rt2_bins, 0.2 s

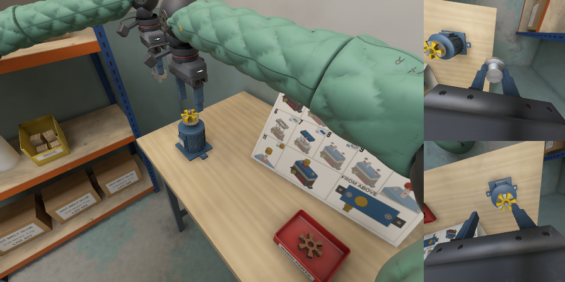R 574 386 215, 0 0 -100, -12 99 0, 73. L 561 603 235, 0 0 -100, 0 100 0, 33. Camera 378 -70 520, 36 63 -68, 86 -51 -2

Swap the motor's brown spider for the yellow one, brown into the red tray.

0 123 92 132 128 128 128 86 131 97 127 128 128 127 255
